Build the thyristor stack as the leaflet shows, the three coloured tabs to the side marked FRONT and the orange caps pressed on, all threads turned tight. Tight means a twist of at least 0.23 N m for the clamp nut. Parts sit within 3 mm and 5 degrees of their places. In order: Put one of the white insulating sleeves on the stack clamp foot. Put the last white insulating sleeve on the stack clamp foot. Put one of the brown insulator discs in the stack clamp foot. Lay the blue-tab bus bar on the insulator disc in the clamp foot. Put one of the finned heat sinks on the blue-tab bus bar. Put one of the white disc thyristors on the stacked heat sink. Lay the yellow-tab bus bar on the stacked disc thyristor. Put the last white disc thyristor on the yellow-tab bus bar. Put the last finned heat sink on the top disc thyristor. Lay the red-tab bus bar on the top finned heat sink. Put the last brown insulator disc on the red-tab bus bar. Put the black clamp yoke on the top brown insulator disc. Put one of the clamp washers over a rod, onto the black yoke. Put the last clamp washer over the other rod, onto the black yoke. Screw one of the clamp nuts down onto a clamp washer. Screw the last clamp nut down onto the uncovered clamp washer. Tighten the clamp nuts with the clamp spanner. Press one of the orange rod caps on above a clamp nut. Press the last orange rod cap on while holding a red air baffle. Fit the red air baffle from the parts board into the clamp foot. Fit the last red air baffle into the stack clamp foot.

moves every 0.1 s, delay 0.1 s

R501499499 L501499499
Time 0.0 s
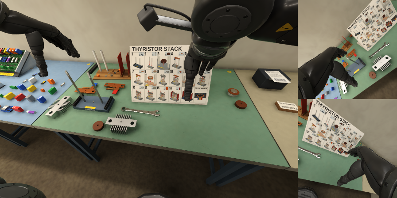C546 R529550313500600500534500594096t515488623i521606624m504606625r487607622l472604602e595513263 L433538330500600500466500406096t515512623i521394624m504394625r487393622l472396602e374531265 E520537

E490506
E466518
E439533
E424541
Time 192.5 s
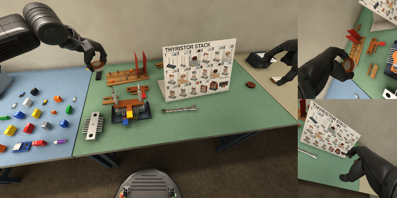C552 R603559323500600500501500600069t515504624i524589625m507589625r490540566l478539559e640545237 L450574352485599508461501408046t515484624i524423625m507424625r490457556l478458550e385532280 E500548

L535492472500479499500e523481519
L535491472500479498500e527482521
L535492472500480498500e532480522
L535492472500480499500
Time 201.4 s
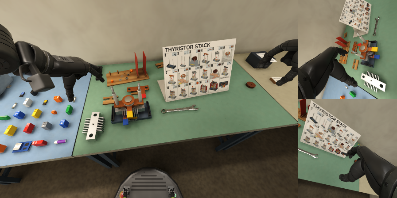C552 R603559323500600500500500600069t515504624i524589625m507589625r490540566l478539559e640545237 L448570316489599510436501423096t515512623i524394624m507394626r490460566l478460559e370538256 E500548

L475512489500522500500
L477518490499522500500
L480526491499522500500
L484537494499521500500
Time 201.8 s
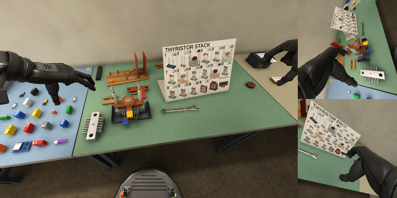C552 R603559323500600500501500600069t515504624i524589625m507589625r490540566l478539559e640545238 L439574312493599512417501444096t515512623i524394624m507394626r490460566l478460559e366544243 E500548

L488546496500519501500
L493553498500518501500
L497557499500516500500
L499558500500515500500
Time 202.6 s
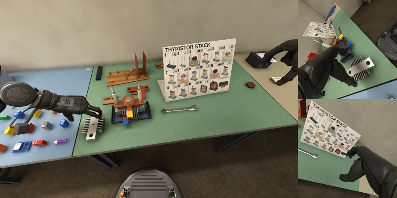C552 R603559323500600500501500600069t515504624i524589625m507589625r490540566l478539559e640545237 L434611310498599513401500484096t515512623i524394624m507394626r490460566l478460559e366550242 E500548

L500514501501504501500
L500507500
hold
hold
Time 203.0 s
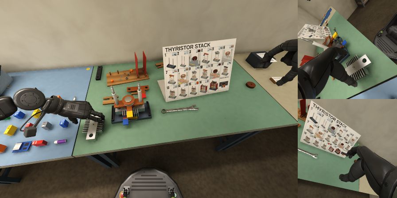C552 R603559323500600500501500600069t515504624i524589625m507589625r490540566l478539559e640545237 L434619310498599514400500490096t515512623i524394624m507394626r490460566l478460559e366550245 E500548

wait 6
L500500501
L501500501
hold
hold
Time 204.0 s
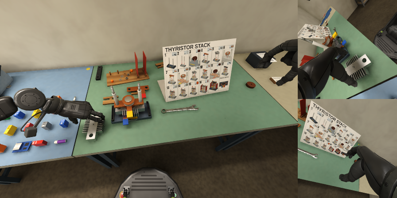C552 R603559323500600500500500600069t515504624i524589625m507589625r490540566l478539559e640545238 L434619310498599514400500490096t515512623i524394624m507394626r490460566l478460559e366550245 E500548

hold
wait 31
L499510500
L499520500499500499500
L499527500
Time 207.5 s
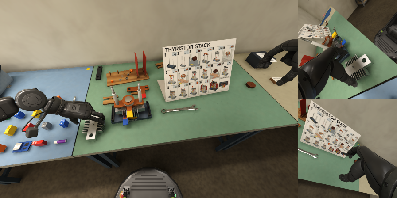C552 R603559323500600500501500600069t515504624i524589625m507589625r490540566l478539559e640545238 L434621310498599514400500490096t515512623i524394624m507394626r490460566l478460559e366550245 E500548

L500525501
L500520501
L500514500
L500507500
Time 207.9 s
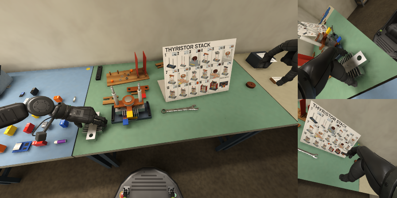C552 R603559323500600500501500600069t515504624i524589625m507589625r490540566l478539559e640545237 L434630310499599513400501490096t515512623i524394624m507394626r490460566l478460559e367552248 E500548

hold
L500500500
Lt500493501i500507501m499503499
Lt500491501i500509501m499505499
Lt500491501i500508501m500505500
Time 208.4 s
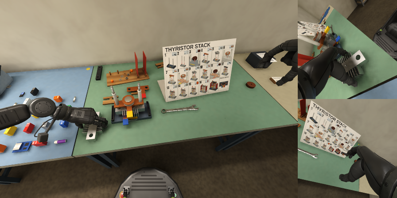C552 R603559323500600500501500600069t515504624i524589625m507589625r490540566l478539559e640545237 L434631310499599513400501490096t515509624i524398625m506396625r490460566l478460559e367552249 E500548

Lt500498500i500501500m500506500
Lm500506501
Lm500505500
Lt500492501i500505501m500502500
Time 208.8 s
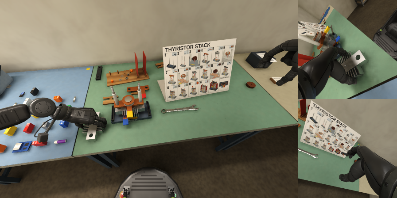C552 R603559323500600500501500600069t515504624i524589625m507589625r490540566l478539559e640545237 L434631310499599513400501490090t515506624i524401625m506402625r490460566l478460559e367552249 E500548

Lt501480502i499511502m500507500r500499498l501500498
Lt501468501i499516502m500513500r500500497
Lt501466500i499517502m500515500l501499497
Li499517501m500516499r500500497
Lr500500497l501500498
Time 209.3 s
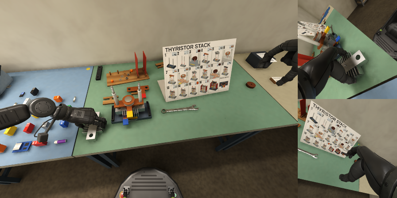C552 R603559323500600500501500600069t515504624i524589625m507589625r490540566l478539559e640545237 L434631310499599513400501490086t515503624i524402625m506402625r490460563l479460556e367552249 E500548

L500498500l500500498
L500492500m500515500r500500497l500500498
L500485500
L500476501r500499497l500499498
L500472500
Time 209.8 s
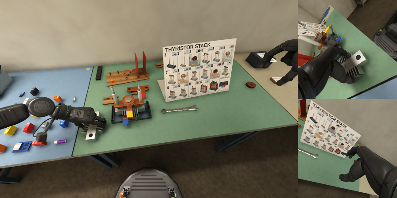C552 R603559323500600500501500600069t515504624i524589625m507589625r490540566l478539559e640545237 L434628310499599513400500490086t515503624i524402625m506402625r490460559l479460554e367551247 E500548

L500473500
L500480499r500499498l500499498
L500489500
hold
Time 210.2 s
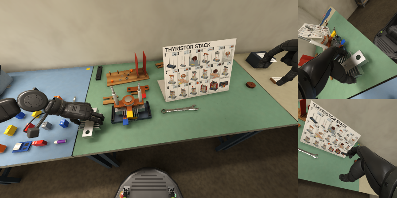C552 R603559323500600500501500600069t515504624i524589625m507589625r490540566l478539559e640545237 L434621310499599513400501490086t515503624i524402625m506402625r490459557l478459552e367550245 E500548

Lr499498499
hold
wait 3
L501486500500496500500
L501473500500492500500
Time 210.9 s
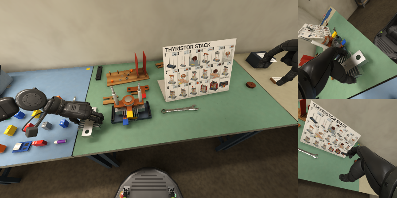C552 R603559323500600500501500600069t515504624i524589625m507589625r490540566l478539559e640545237 L434620310499599513400501490086t515503624i524402625m506402625r490457556l478458551e367550245 E500548

L500456500500487500500
L500445500500483500500
L500438500500480500500
L501436500500479500500
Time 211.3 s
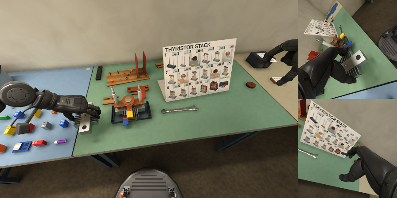C552 R603559323500600500501500600069t515504624i524589625m507589625r490540566l478539559e640545237 L434607310497599512403501476086t515503624i524402625m507402625r490457556l478458551e366549240 E500548

L503438501500479500500
L505442503500479500500
L510451505500479500500
L515458507499478500500e505487521
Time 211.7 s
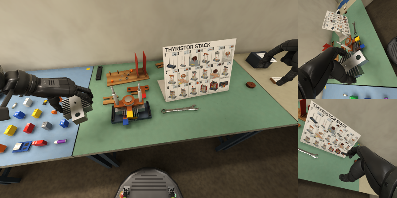C552 R603559323500600500501500600069t515504624i524589625m507589625r490540566l478539559e640545238 L435581311494599511415500447086t515503624i524402625m507402625r490457556l478458551e366546239 E500548

L520467509499478500500e507483528
L523474511500478500500e508479532
L526481512500477500500
L528485514500477499500
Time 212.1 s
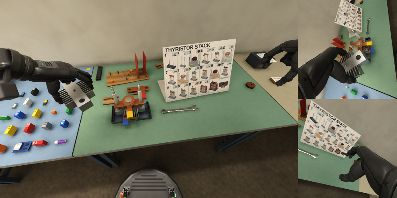C552 R603559323500600500501500600069t515504624i524589625m507589625r490540566l478539559e640545237 L442571313491599509431500428086t515503624i524402625m507402625r490457556l478458551e367541247 E500548

L531490515500478499500
L532493515500478499500
L534495515500477500500
L534496516500477500500
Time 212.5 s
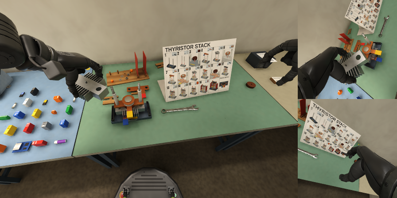C552 R603559323500600500501500600069t515504624i524589625m507589625r490540566l478539559e640545237 L453567319489599506455500411086t515503624i524402625m507402625r490457556l478458551e374532264 E500548

L535497516500478500500
L534498516500478499500
L534498515500478499500e547478538
L533499515500478500500
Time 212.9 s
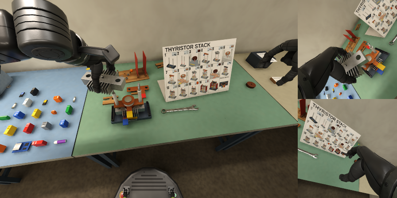C552 R603559323500600500501500600069t515504624i524589625m507589625r490540566l478539559e640545237 L466567324488599502482500402086t515503624i524402625m507402625r490457556l478458551e389524281 E500548

L530501514500479500500
L526505512500482500500
L517509508500488500500
L508509503
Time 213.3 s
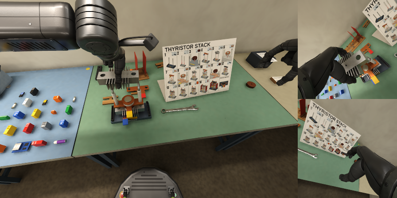C552 R603559322500600500501500600069t515504624i524589625m507589625r490540566l478539559e639545237 L477568330488599498510499401086t515503624i524402625m507402625r490457556l478458551e406518293 E500548

L500505500500498499500
hold
hold
L500498499
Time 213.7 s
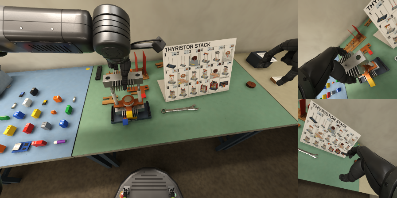C552 R603559322500600500501500600069t515504624i524589625m507589625r490540566l478539559e639544237 L480571331489599497515499401086t515503624i524402625m507402625r490457556l478458551e410519296 E500548

L500498499
hold
hold
hold
